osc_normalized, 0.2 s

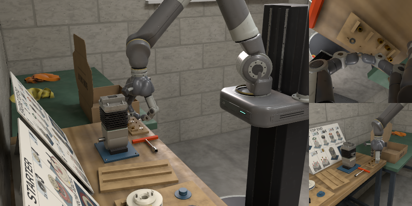R 502 -95 885, 0 0 -100, 55 -84 0, 5, tips 0 -16 158, 30 107 170, 0 13 160, -30 107 170. Base. Camera 898 1036 1364, -35 -88 -33, -92 38 -2

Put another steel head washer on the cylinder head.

[0.000, 0.001, 0.052, 0.000, 0.000, 0.000, 1.00, 0.000, 0.000, 0.000, 0.000, -0.008, 0.003, 0.000, 0.000, 0.000, 0.000, -0.009, 0.003, 0.000, 0.000, 0.000]
